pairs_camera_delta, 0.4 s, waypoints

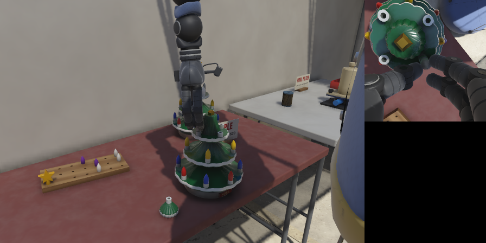R 39 2 808, 9 97 24, -15 25 -96, 6, tips 0 -15 176, 15 15 178, -15 13 177. Base. Camera 1268, 0 -93 -37

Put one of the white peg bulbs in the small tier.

position x=+0 y=+2 z=+2 grip=+1 thumb thumb_x=+0 thumb_y=-1 thumb_z=+0 index index_x=+0 index_y=+1 index_z=+0 middle middle_x=+0 middle_y=+1 middle_z=+0 | base forward=+0 left=+0 turn_left=+0.0
